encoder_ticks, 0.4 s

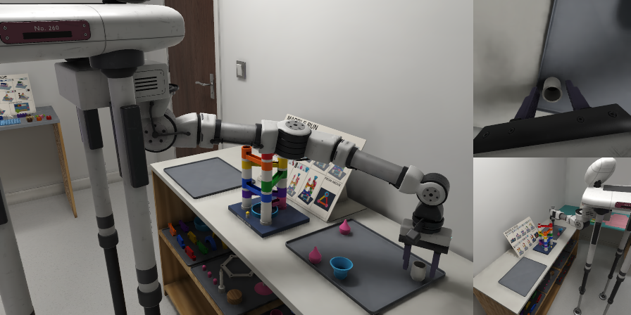R joints 27 84 103 41 84 77 90, 708 -505 37, 0 0 -100, -38 93 0, 52. Torso joints 662. Base. Camera -147 -910 662, 54 76 -35, 81 -58 -2
2351,3006,3219,2520,3004,2922,3068,52,662,0,0,2048

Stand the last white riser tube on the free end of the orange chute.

2351,3004,3220,2519,3005,2921,3069,29,662,0,0,2048
